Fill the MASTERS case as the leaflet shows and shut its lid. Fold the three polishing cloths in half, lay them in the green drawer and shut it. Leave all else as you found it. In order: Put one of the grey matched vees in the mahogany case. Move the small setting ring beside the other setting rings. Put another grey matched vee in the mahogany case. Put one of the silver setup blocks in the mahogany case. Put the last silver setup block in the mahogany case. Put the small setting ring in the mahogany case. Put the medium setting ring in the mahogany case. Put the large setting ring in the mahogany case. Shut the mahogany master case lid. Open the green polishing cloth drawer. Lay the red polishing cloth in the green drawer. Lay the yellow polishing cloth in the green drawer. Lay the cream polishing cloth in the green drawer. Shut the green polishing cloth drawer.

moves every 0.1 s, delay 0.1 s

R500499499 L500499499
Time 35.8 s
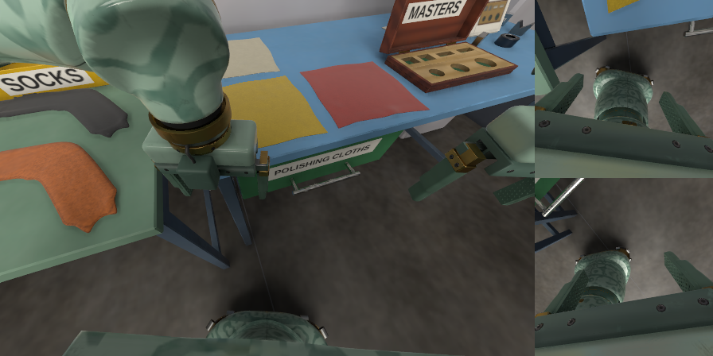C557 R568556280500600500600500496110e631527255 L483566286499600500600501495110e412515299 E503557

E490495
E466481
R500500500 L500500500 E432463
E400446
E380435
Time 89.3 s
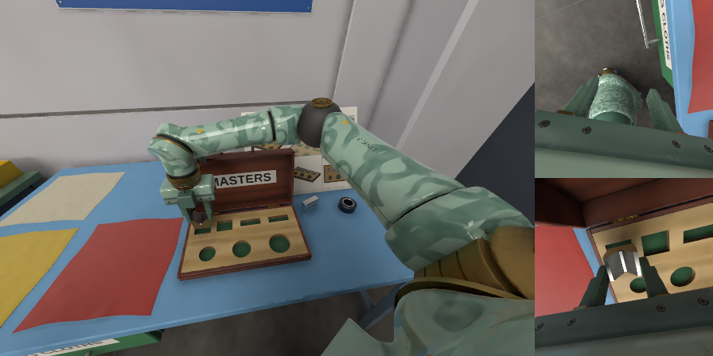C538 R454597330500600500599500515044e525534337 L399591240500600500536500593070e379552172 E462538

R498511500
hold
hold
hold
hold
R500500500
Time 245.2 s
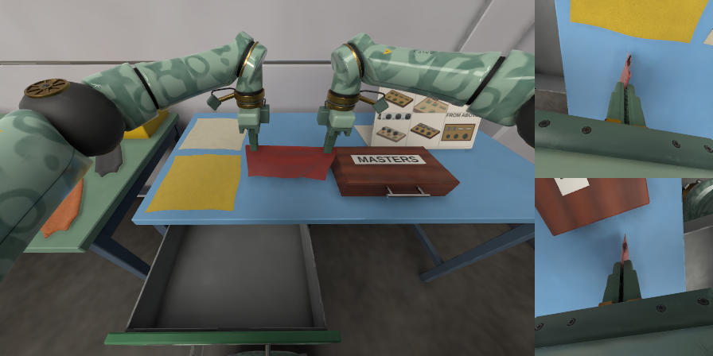C546 R543577355500600500494500400002e588522298 L490580356500600500506500600003e439528304 E500546

hold
hold
hold
hold
hold
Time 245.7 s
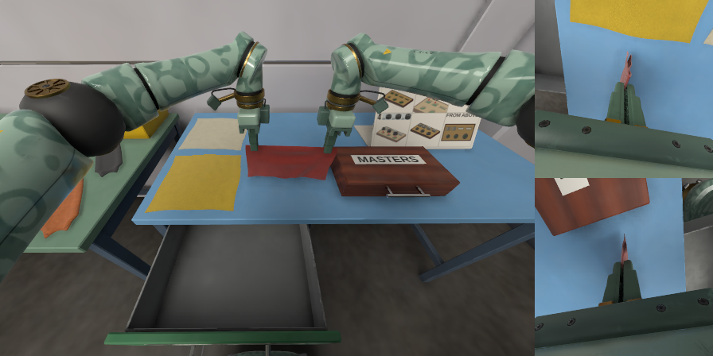C546 R543577355500600500494500400002e588522298 L490580356500600500506500600003e439528304 E500546

hold
hold
hold
hold
hold
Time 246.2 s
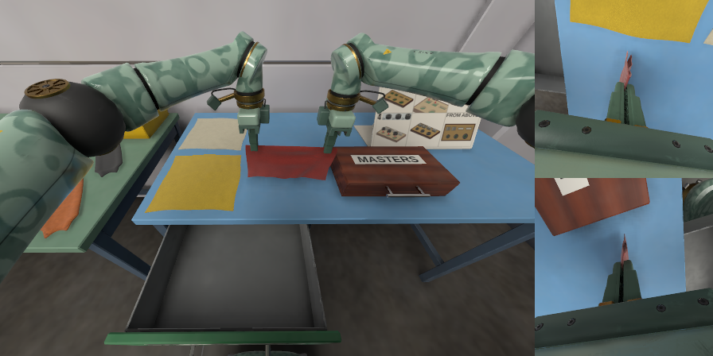C546 R543577355500600500494500400002e588522298 L490580356500600500506500600003e439528304 E500546

hold
hold
R497499495 L496500495
R492499490501500500500 L492499489
R488499485 L488499484501499500500
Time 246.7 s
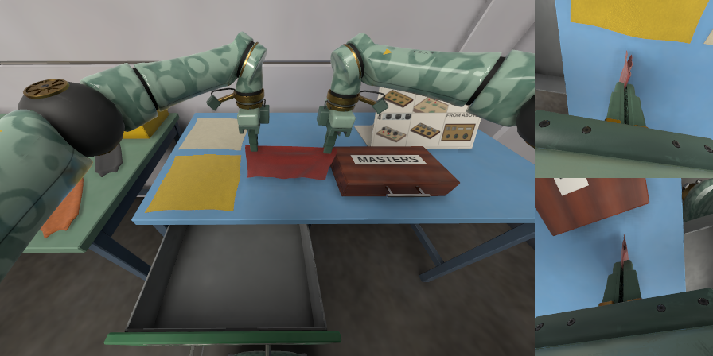C546 R542577354500600500494500400002e588522298 L490580355500600500506500600003e437528304 E500546

R485499482501500500500 L486499481
R484499480501499500500 L484500479501499501500e472504497
R484499480 L484499479
R485500480501499500500 L485499479
R485500480 L485499479501500500500
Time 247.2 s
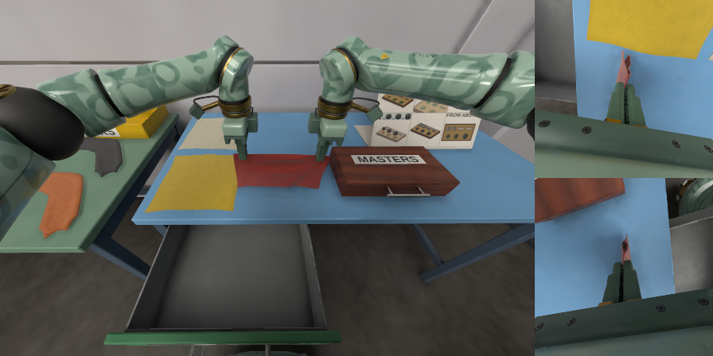C546 R534577344500600502495502400002e590521297 L481580345500600502505498600003e420529302 E500546

R485499480501500500500 L485500479501499500500
R484499480 L485500479
R485500481501499500500 L486500479500499500500
R485500480 L486500479501499500500
R485499479501499500500 L485500479
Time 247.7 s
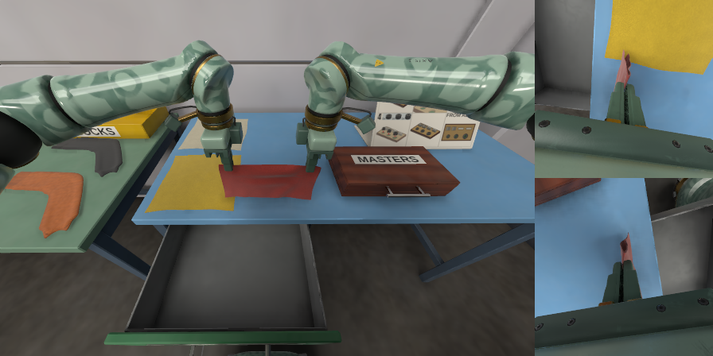C546 R526577335501600505496505400002e590521297 L474580335500600504503496600003e410530298 E500546

R485500479 L485501479501500501500
R485502480501500500500 L486503480501500501500
R486504480501500501500 L487504480501499500500
R487505481501499501500 L487505480501499500500
R487507481501499500500 L487507480
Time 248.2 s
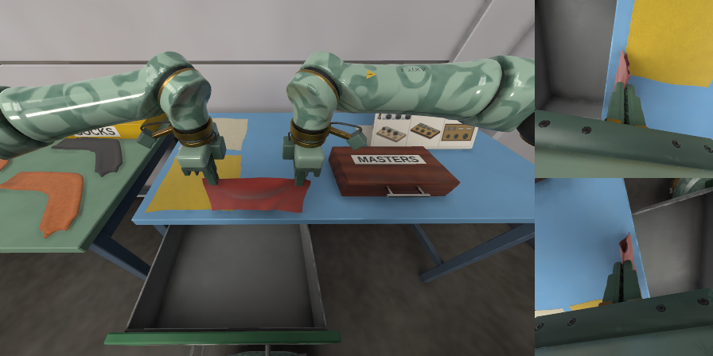C546 R517579323500600507497507400002e587522299 L466581323500600507502493600003e397532292 E500546

R487510481501499500500 L487510480501500500500
R487512481501500500500 L487511481501499500500
R488513482501500500500 L488512482
R490514484502499500500 L489514484501500501500
R491517486 L490517486502500501500
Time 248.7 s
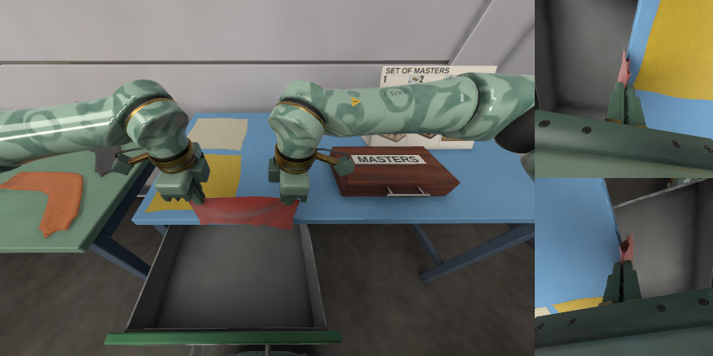C546 R511585313501600509498509400002e582525301 L459587313500600508502492600003e389536286 E500546

R492519489501499501500 L492519487502499500500
R494521493501500501500 L494521491
R496523494501500500500 L495523495
R496524495501500500500 L496524497501500500500
R497523497 L497524497
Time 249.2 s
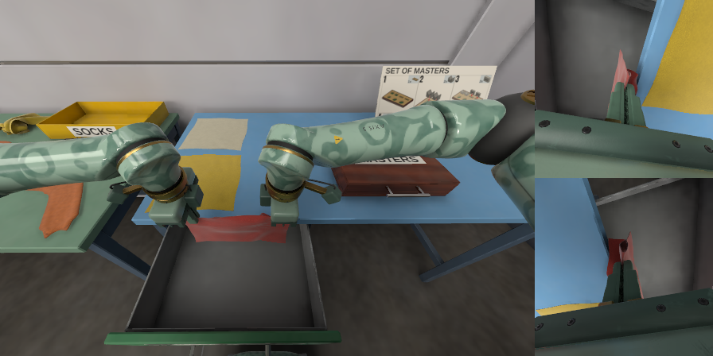C546 R507595309500599511498511401002e579531303 L455597308500599510501490599003e385541283 E500546

R499523497501500500500 L498524497
R499523497 L499523498
R499524498 L500524498
R500524498e499519500 L500524498
R501524497 L500524498501500500500
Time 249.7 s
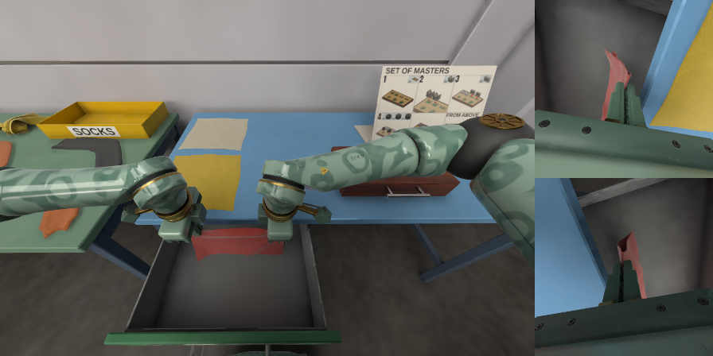C546 R506609308500599512498512401002e577539303 L454611307500599511501489599003e385548282 E500546

R500524496 L500524498
R500523496 L500524497
R500523495 L500524495
R500520490 L501521491
R500519485 L500519487
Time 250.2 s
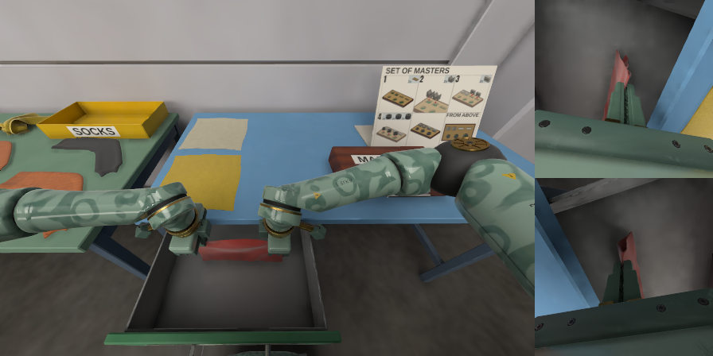C546 R506622306500599512498512401002e576548303 L454625305500599512501488599003e385555281 E500546

R500517482 L500517483
R500516482 L500516482
R500515482 L500516482
R501516482 L500517482
R501517482 L500518482
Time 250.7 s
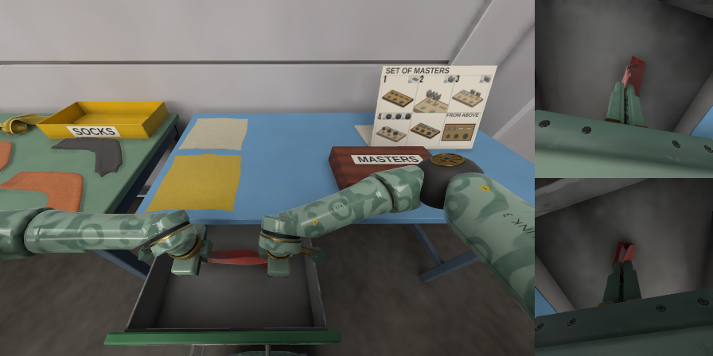C546 R506632298500599513498513401002e574555302 L455634297500599512501488599003e385561278 E500546

R500518482 L500518483
R500518483 L501519483
R500518483 L501519483e505501505
R500517484500500501500 L501518483500499500500e511488517
R501517484 L501517485e517481525
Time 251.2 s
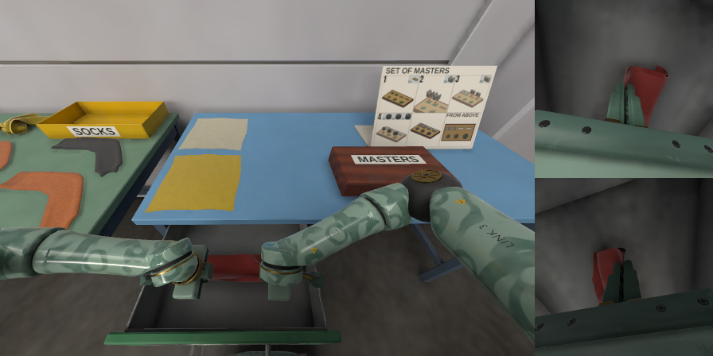C546 R506642288501599513498513401002e572563300 L455645287500599512502488599003e386566277 E500546

R500513487 L501514487e519481525
R500509491 L500509491499500500500e517484520
R500504495 L499504495e510490511
hold
hold
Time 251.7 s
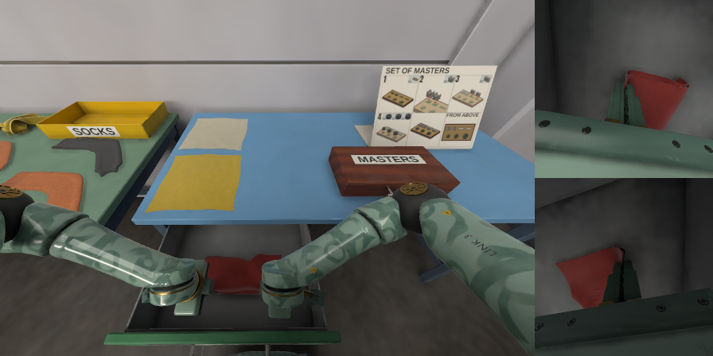C546 R507649283500599513498513401002e570569298 L455651282500599512501488599003e394558288 E500546

hold
R500500500
hold
R500499498498500500500 L500499498498500500500
R500499497496500500500 L500499497496500500500
R501499496494500500500 L500499496495500500500
R501499495493500499500 L501499495493500500500
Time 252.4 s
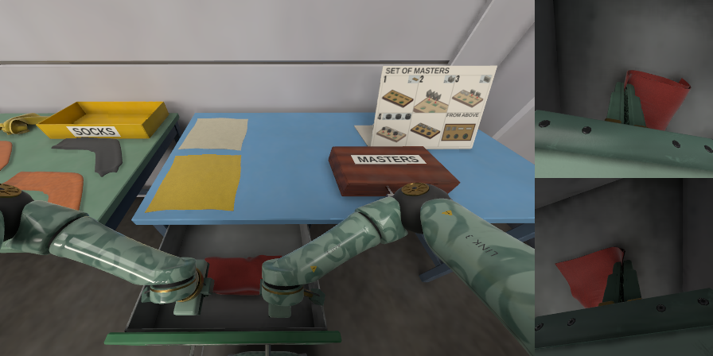C546 R507648282500600510498510401002e571569298 L455651281500600509501491600003e394557288 E500546

R500499494493500499500 L501499494492500500500
R500499494492500500500 L501499494492500500500
R500499494492500501500 L500499494492500499500
R500499494492500500500 L500499493492500499500
R500499493492500500500 L500499493493500500500
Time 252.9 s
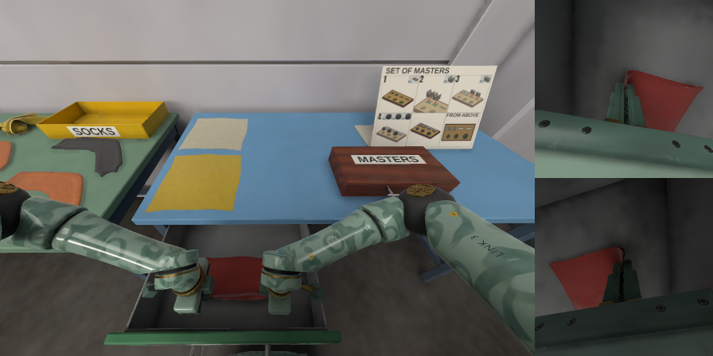C546 R507648279500600494498494400002e573570298 L455651278500600494501506600003e393556288 E500546

R500500493492500500500 L500499493492500500500
R501500493493500500500 L501499493492500500500
R500499493493500500500 L501499493493500500500
R500499494494500500500 L500500494494500500500
R500500496496500500500 L500500495496500500500
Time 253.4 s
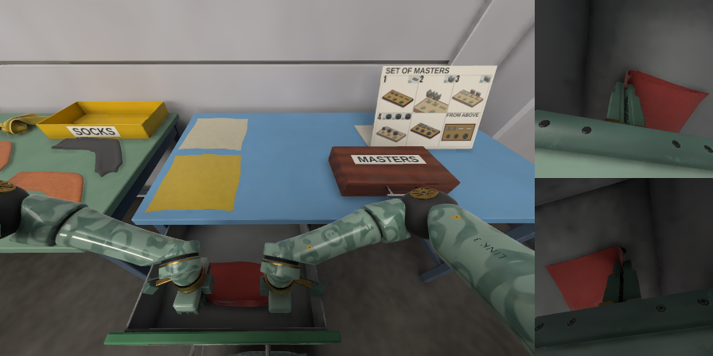C546 R507648276500598482498482402002e574571297 L455651274500598481501519598003e394556288 E500546

R500500498498500500500 L500500497498500500500
hold
hold
R501499499500500500518 L500499500500500500518
hold
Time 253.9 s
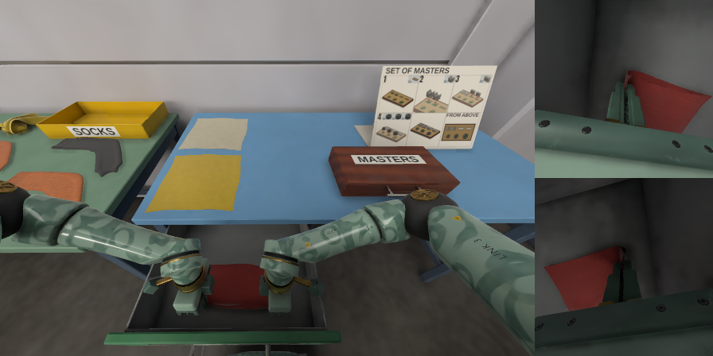C546 R507648275500597478498478403002e574572296 L455651273500597478501522597003e394556288 E500546

R500500500
hold
R500500499500500500524 L500500499500500500524
hold
hold
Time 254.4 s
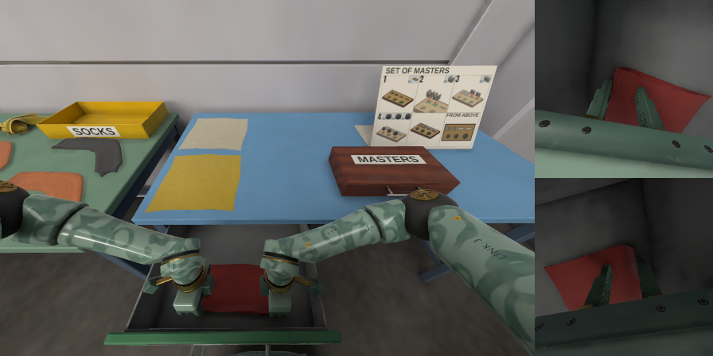C546 R507648274500597478498478403044e575572296 L455651273500597477501523597044e394556288 E500546

R500499500
hold
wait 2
R500490501 L500490502
R501479503500499499503 L499479504500500499503
R501470507501499499500 L499469507501500499500e493476500
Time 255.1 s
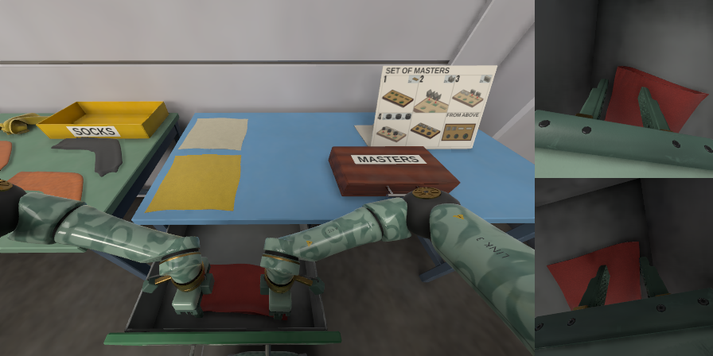C546 R507644275501597478499478403047e575569298 L455646274501597478501522597046e393553288 E500546

R500464511503500500500 L498463510502500500503
R500461514503500500500 L499462513503500500500
R500461517503500500503 L500462516503500500500
R500463519504500500500 L501462518503500500500
R501464521504500500500 L502463519504500500504
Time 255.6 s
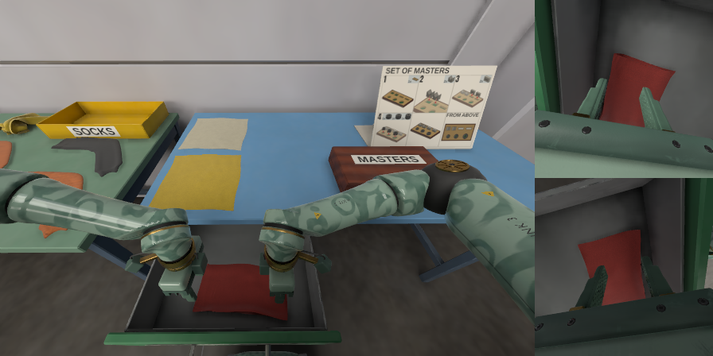C546 R507623283500599484499484401050e577554302 L454626282501599483501517599049e389538286 E500546

R503464521504500500500 L503464520504500501500
R504464522504500499503 L504464521503500501500
R506466523503499499500 L506465522503500500500
R507468525503499500500 L507466523504500500503
R507470528504500500500 L507469526504500500500
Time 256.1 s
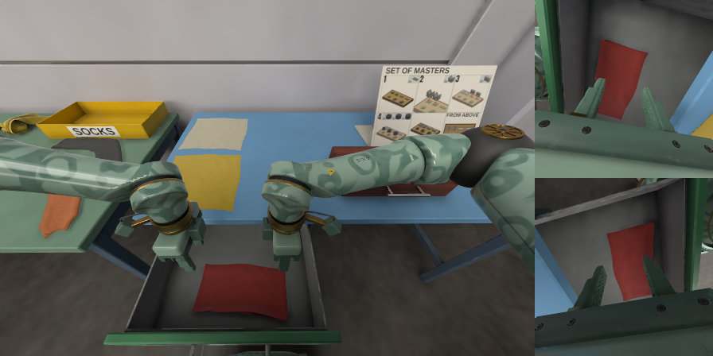C546 R509606294501599490500490401053e580542303 L457608293501599489501511599056e389529286 E500546

R508472532505500500500 L508472530504500500500
R508478535504500500500 L508478534504500500500e514484506
R508483538503500500503 L509482537503500500500
R509487540502500500500 L509485539503500500500
R508489540502500499500 L508488539
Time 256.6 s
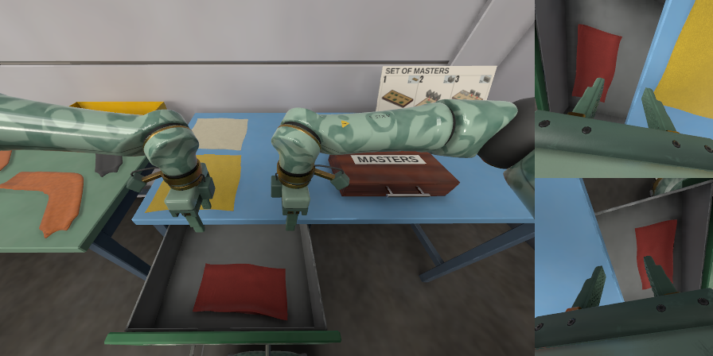C546 R513593313500600496500496400056e584531301 L461596311501600495500505600056e394520288 E500546

R507490540503500499500 L508490540502499500500
R507493540 L508492540502499500500
R508495541502499500500 L507494541502500500500
R507496540502499500500 L507496539502500500500
R505498532502500500500 L506498531
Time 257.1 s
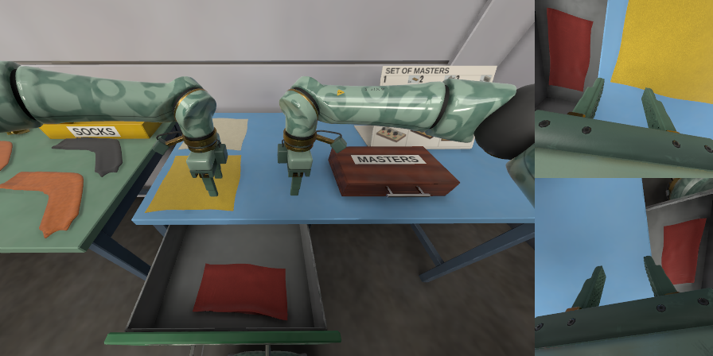C546 R518589335501600499501499400056e581527301 L465592334500600498500502600056e405519294 E500546

R504499521 L504499521502500500500
R502500510 L501499511
R500500503501500500500
hold
hold
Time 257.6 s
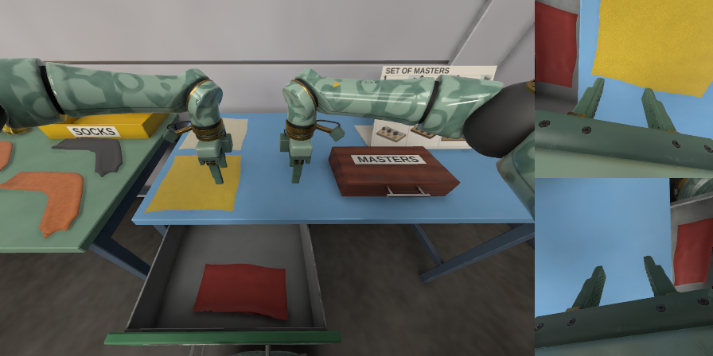C546 R519589344501600500500500400056e578527302 L466591342500600499500501600056e411520297 E500546

R500499499 B500501500
B500507500
B500519500
B500532500
B500543500
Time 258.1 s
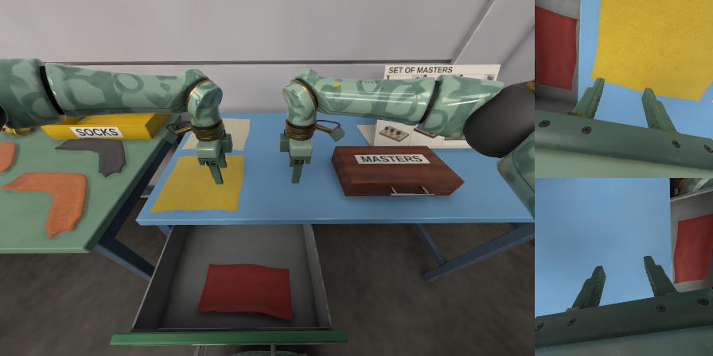C546 R519589343500600500500500400056e579527302 L466591342500600499500501600056e412520297 E500546

B501551500
B501555500
B501556500
B500553500
L501499499 B500548500
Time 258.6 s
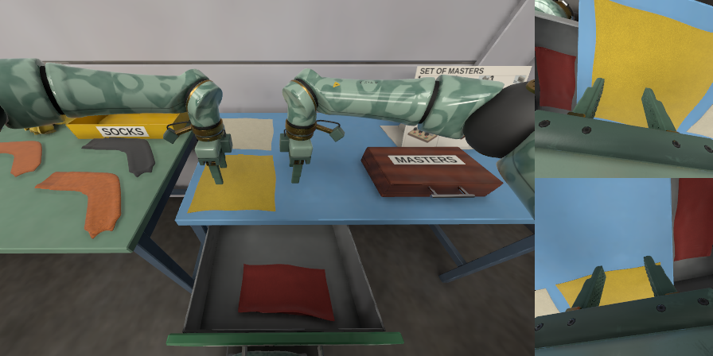C546 R519589343501600500500500400056e581527302 L466591342500600499500501600056e414520297 E500546

B500540500
B500528500
B500514500
hold
hold
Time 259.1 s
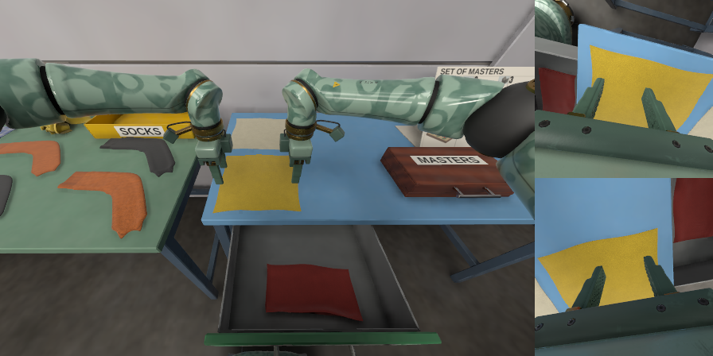C546 R519589343501600500500500400056e579527302 L467591342500600499500501600056e411520297 E500546

hold
hold
hold
hold
R500500500 L500500500
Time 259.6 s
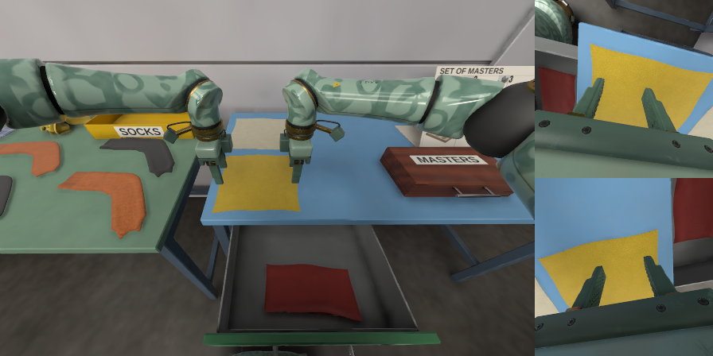C546 R519589343501600500500500400056e578527302 L466591342500600499500501600056e411520297 E500546

R500504504 L500504505
R500509510 L500509510
R500515516 L500514516
R499518519 L500518520
R499519521 L500520521501499500500
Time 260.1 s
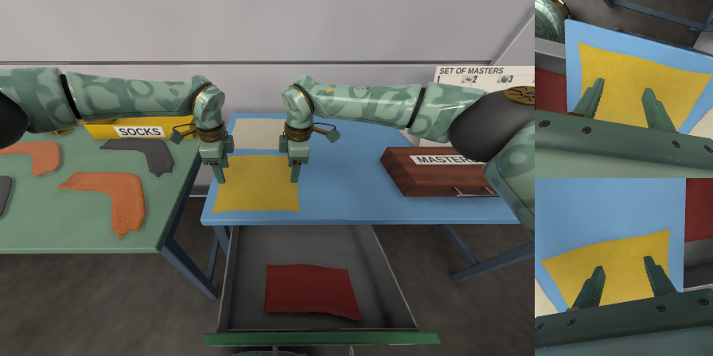C546 R519595350501600500500500400056e574531304 L466597348500600499500501600056e415524300 E500546

R500518520 L500518520
R500515516501499501500 L499514517
R500510511 L499510511
R500504505 L500505505
hold
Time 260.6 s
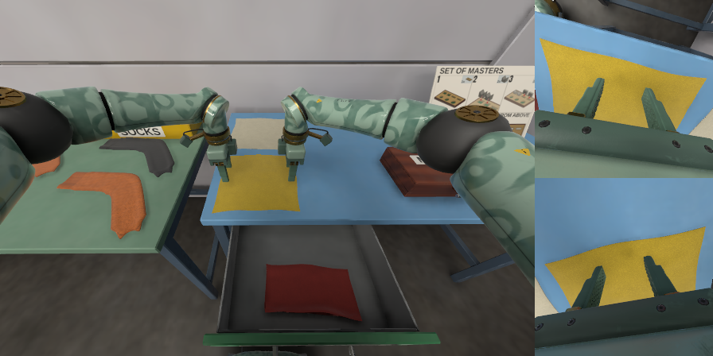C546 R519602357500600500501500400056e568536305 L466604355500600499499501600056e420529302 E500546

R500499499500500500500
hold
hold
R498506501 L500506500
R498513502 L499512500
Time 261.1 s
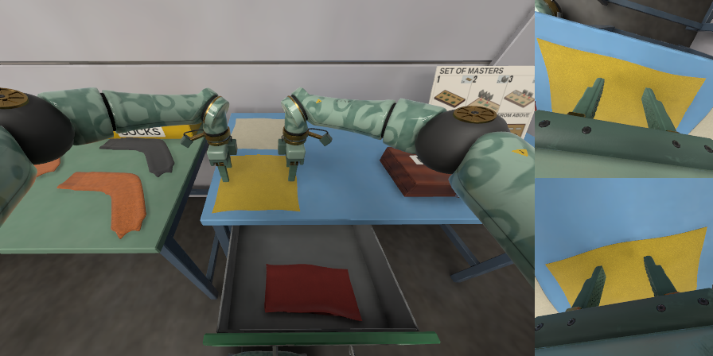C546 R519602358500600500501500400056e568536305 L466605356500600500499500600056e420530302 E500546

R498516502 L498516500
R498514502 L499514501
R499508501 L500508500
R500502500
hold
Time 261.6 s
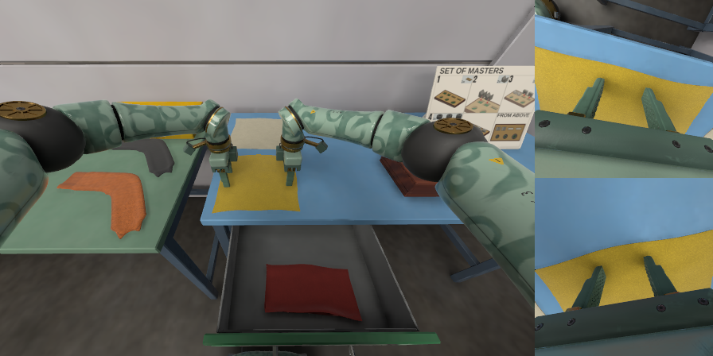C546 R518609359500600500501500400056e565541305 L466611356500600500499500600056e421534302 E500546

hold
R500500499 L500500500
R500501499 L500501500
R500502499 L500502499
R500502500 L500502499
R500503500 L500503499
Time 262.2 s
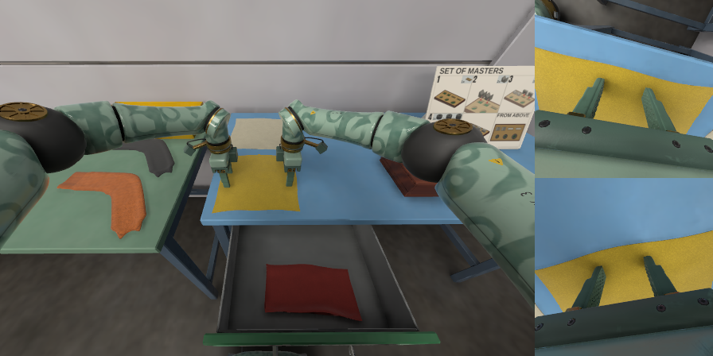C546 R518609359500600500501500400056e565541305 L466612356500600500499500600056e421534303 E500546

R500503499500500500497 L500503500
L500503500
R500503500
R500504500500500500496 L500503500500500500494
hold
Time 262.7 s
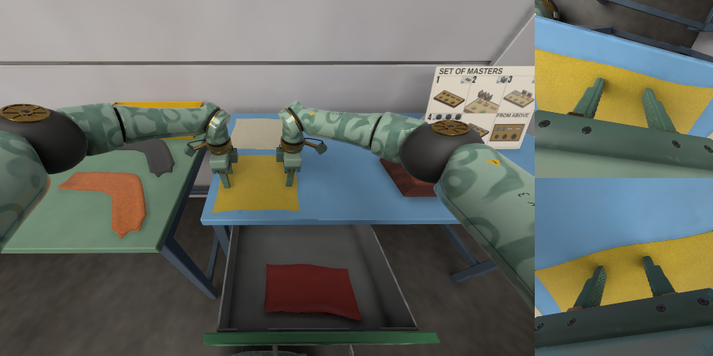C546 R518610359500600500501500400054e565542305 L466613356500600500499500600056e421535303 E500546

R500503500
hold
R500503500500500500493 L500503500500500500494
hold
hold
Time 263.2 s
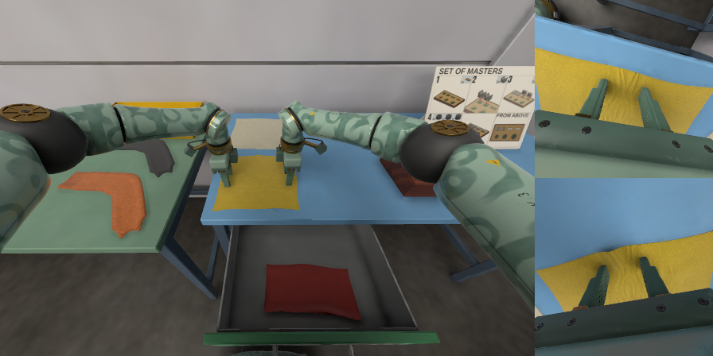C546 R518610359500600500501500400045e564542305 L466613356500600500499500600046e421535303 E500546

L500502500
R500502500500500500494 L500502500500500500493
hold
R500503499
L500503500
R500503500500500500495 L500503500499500500495
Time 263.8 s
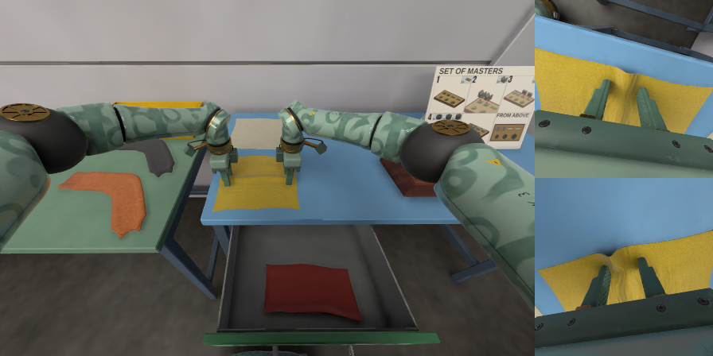C546 R518610359500600500501500400039e565542305 L466613356500600500499500600039e421535303 E500546

hold
hold
hold
R500503500500500500493 L500503499500500499494
hold
hold
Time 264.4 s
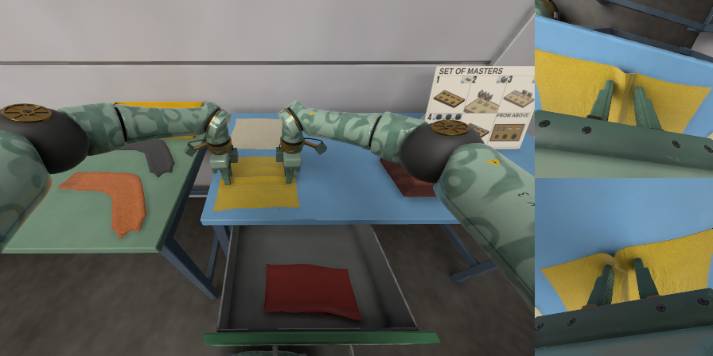C546 R518610359500600500501500400029e564542305 L466613356500600500499500600029e421535303 E500546

hold
R500503500500500500494 L500503499500500500495
hold
hold
hold
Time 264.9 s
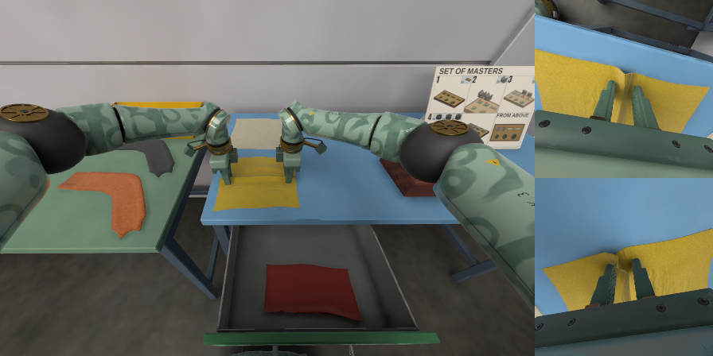C546 R518610359500600500501500400024e564542305 L466613356500600500499500600025e421535303 E500546

R500503500500500500495 L499503500499500500494
hold
hold
hold
R501503500500500500493 L500503500500500500494
hold
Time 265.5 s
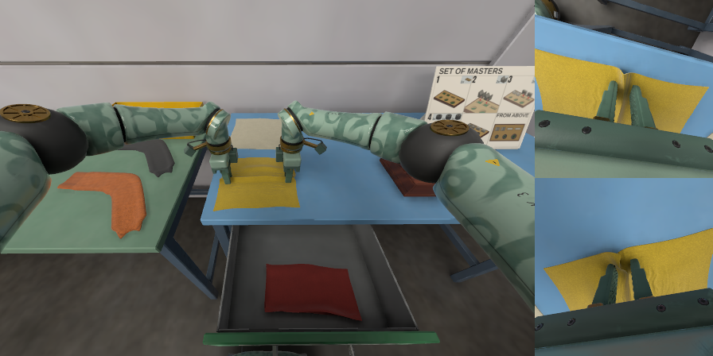C546 R518610359500600500501500400014e564542305 L466613356500600500499500600014e421535303 E500546

hold
hold
R500503499500500500495 L499503499500500500495
hold
hold
R501503500
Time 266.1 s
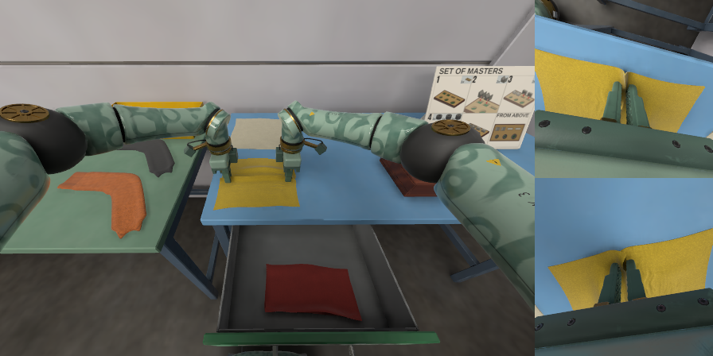C546 R518610359500600501500501400010e565542305 L466613356500600500499500600009e421535303 E500546

R501503500499499500497 L500503500499500500497
hold
R501503500500500500500 L500503500500500500504
hold
L499503500500500500495
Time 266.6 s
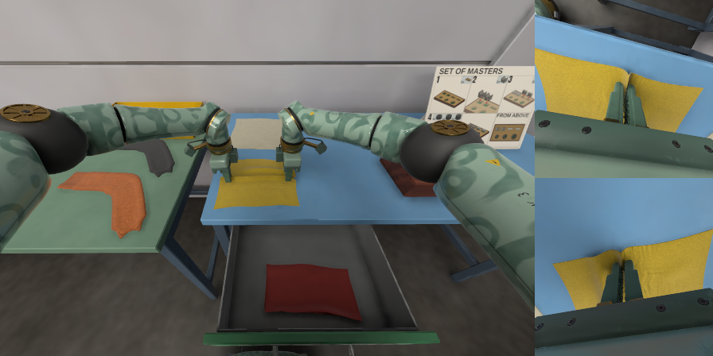C546 R518610359500600500501500400005e564542305 L466613356500600500499500600004e421535303 E500546

hold
hold
hold
hold
hold
R501504500
hold
R501503500
hold
hold
hold
hold
hold
hold
hold
hold
hold
R501504500
hold
R501503500
L500504500
hold
L500503500
hold
hold
hold
hold
hold
hold
hold
R501504500
hold
R501503500
hold
hold
hold
hold
hold
hold
hold
R501504500
hold
R501503500
hold
hold
hold
hold
hold
hold
hold
R501504500
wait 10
R501502500
R501501500500500500508
hold
hold
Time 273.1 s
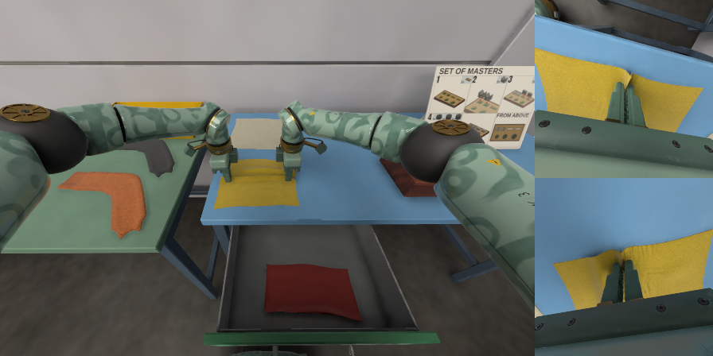C546 R518610359500600500501500400012e565542305 L466613356500600500499500600002e421535303 E500546

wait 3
R500501499500500500494
R500501499500500500494
R500501500499500500494
hold
hold
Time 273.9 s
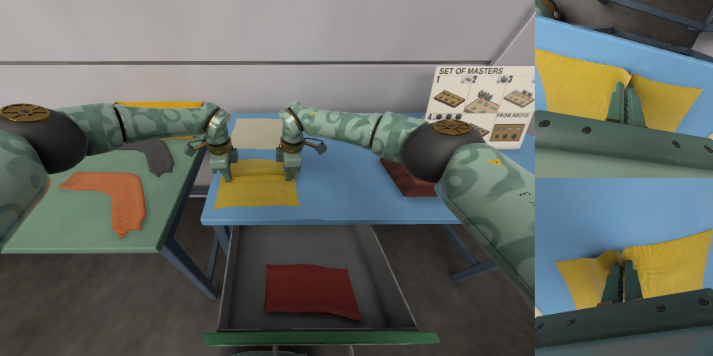C546 R518610359500600500501500400004e565542305 L466613356500600500499500600002e421535303 E500546

hold
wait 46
R501497500 L500500500
R501493500 L500495500
R500488500 L500489500
R500485499 L500486499
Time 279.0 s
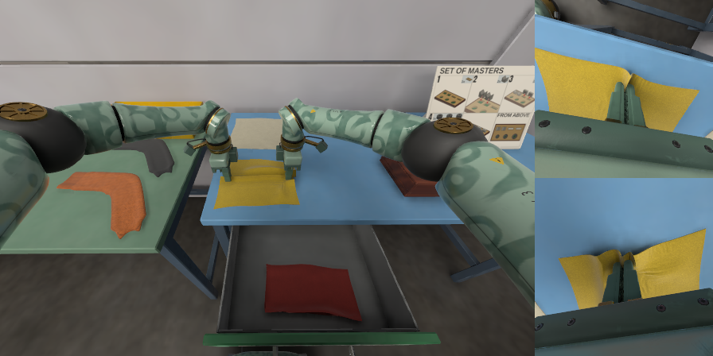C546 R518608359500600500501500400003e565541305 L466611356500600500499500600002e421534302 E500546

R500488499 L500488498
R500492500 L500492499
L499495500
R500498499
hold
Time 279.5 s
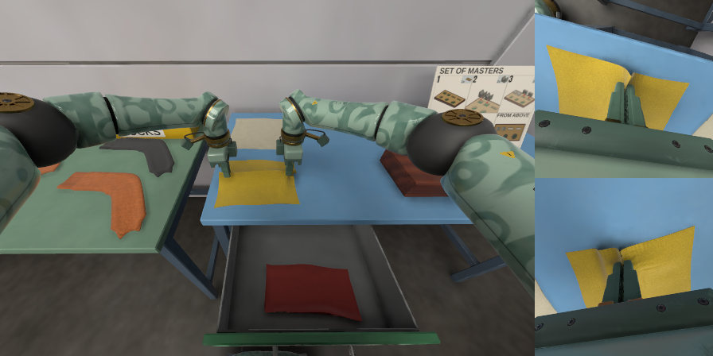C546 R518603359500600500501500400003e565538305 L466607356500600500499500600002e420531302 E500546

hold
hold
R500495500 L500495499
R500489500 L500489499
R500483500 L500483499
R499480500 L500480499
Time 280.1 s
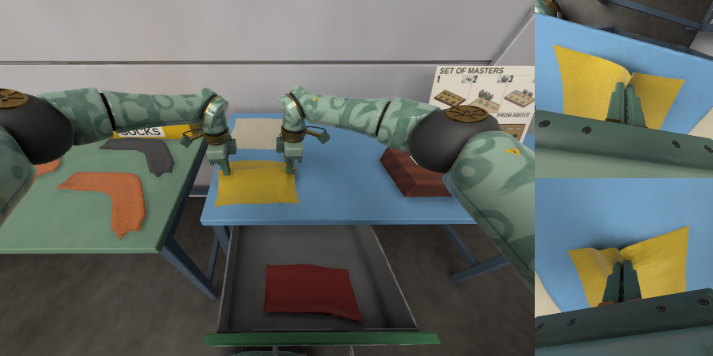C546 R518600359500600500501500400003e565536305 L466604356500600500499500600002e420530302 E500546

R499478500 L501478499
R500479499501500499500 L501478499
R500478499 L501477499
R500479499 L501478498
R501479497 L501479497
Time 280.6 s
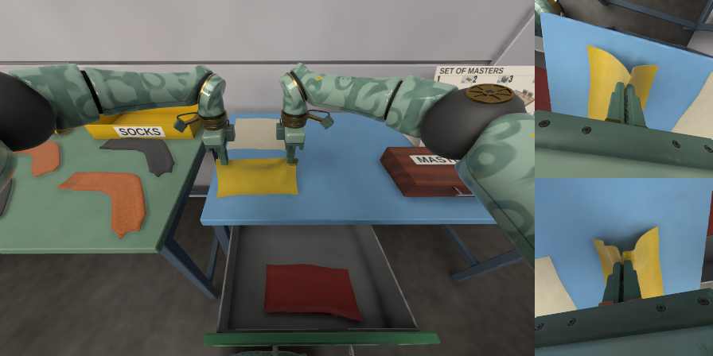C546 R517588359500600501501501400003e565528304 L466591356500600500499500600002e420522301 E500546

R502479496 L502478496
R502479494 L502478494
R502480494 L502480494
R502484495 L502484494
R502489496 L502489495
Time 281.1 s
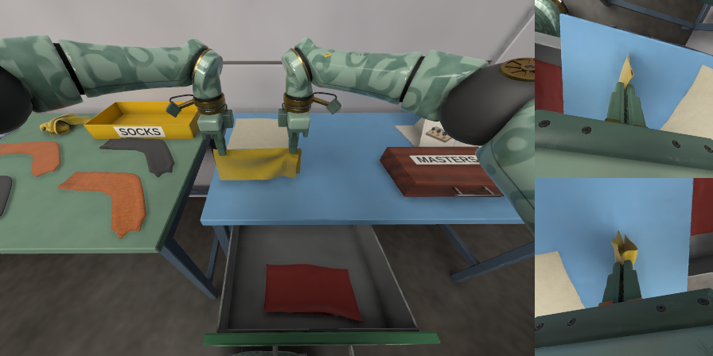C546 R518577356500600501501501400003e568522303 L467580354500600500498500600002e419516299 E500546

R501494497 L501494497
hold
hold
hold
hold
